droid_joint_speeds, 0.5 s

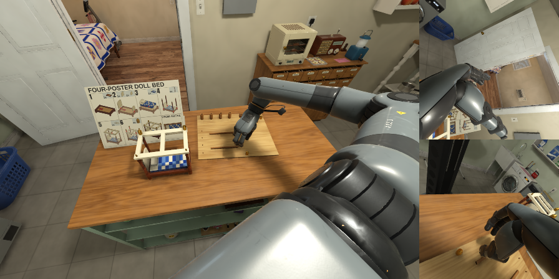R joints 10 87 -24 98 123 -77 -96, 416 -417 115, 0 0 -100, -17 99 0, 32, tips 16 23 123, 26 71 124, 6 71 124, -13 40 67. L joints -35 98 84 137 -103 52 -14, 430 153 630, 67 -73 13, -71 -59 38, 96, tips 17 13 122, 29 -106 123, 6 -107 125, -18 -107 121. Torso joints 750. Base. Head -33 50. Camera 115 -42 660, 54 -35 -76, -54 -84 0

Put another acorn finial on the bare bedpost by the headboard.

[-0.04, -0.16, -0.14, -0.21, -0.12, 0.05, -0.25, 0.67, 0.000, 0.000, 0.000, 0.000, 0.000, 0.000, 0.000, 0.000, 0.000, 0.000, 0.000, 0.000, 0.00, -0.01, 0.00, 0.00, 0.00, 0.00, 0.00, 0.00, 0.000, 0.000, 0.000, 0.000, 0.000, 0.000, 0.000, 0.000, 0.000, 0.000, 0.000, 0.000, 0.000, 0.000, 0.000, 0.000, 0.00, 0.00]
